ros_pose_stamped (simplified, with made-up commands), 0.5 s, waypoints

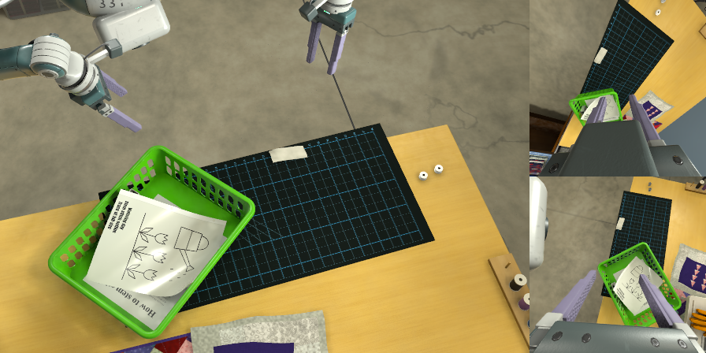R 312 -25 1159, -10 43 -90, 98 17 -3, 80. L 291 377 1168, 19 -15 -97, 79 61 6, 42. Camera 1132 38 2233, -49 13 -86, 23 97 2
right_pose: {position: {x: 0.3116, y: -0.0246, z: 1.1595}, orientation: {x: -0.629, y: -0.744, z: -0.135, w: 0.182}}
right_gripper: {position: 0.0800}
left_pose: {position: {x: 0.2906, y: 0.3769, z: 1.1685}, orientation: {x: 0.442, y: 0.888, z: -0.025, w: 0.121}}
left_gripper: {position: 0.0417}

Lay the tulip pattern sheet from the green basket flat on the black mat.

right_pose: {position: {x: 0.3241, y: -0.0326, z: 1.1584}, orientation: {x: -0.650, y: -0.723, z: -0.137, w: 0.188}}
left_pose: {position: {x: 0.2965, y: 0.3789, z: 1.1462}, orientation: {x: 0.483, y: 0.866, z: -0.017, w: 0.130}}
left_gripper: {position: 0.0277}
